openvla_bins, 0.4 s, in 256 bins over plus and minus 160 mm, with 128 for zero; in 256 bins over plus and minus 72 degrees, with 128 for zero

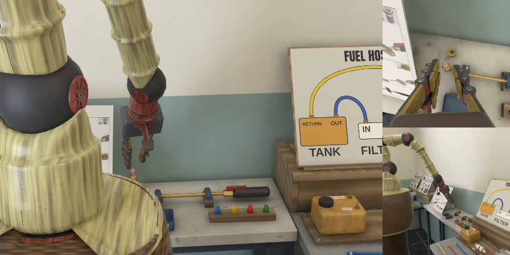R -137 71 1467, -16 59 79, 96 -11 27, 25. Camera 748, -1 -93 -36

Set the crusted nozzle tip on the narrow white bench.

124 146 147 128 128 128 48
